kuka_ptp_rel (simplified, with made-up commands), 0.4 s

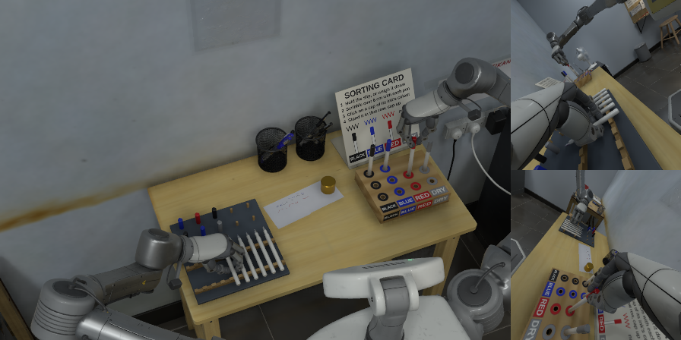R joints 91 89 -95 85 -38 66 111, 588 -379 186, 1 0 -100, 34 94 1, 2, tips 17 42 134, 26 59 135, 6 60 135, -11 46 60. L joints 93 75 -123 115 2 29 62, 504 154 26, 0 -31 -95, 1 95 -31, 9, tips 17 -40 133, 26 -66 135, 7 -65 135, -11 -43 71. Torso joints 522. Base. Camera -451 394 1602, 60 -20 -77, -35 -94 -3

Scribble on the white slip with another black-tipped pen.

R: PTP_REL {A1 -0.68, A2 -0.05, A3 -0.06, A4 0.20, A5 0.05, A6 -0.65, A7 -0.44}
R: GRIP(0.0)
L: GRIP(21.1)
L: SET_thumb({thumb_x -1.0, thumb_y 3.2, thumb_z 0.1})
L: SET_middle({middle_x 0.0, middle_y -1.0, middle_z 0.5})
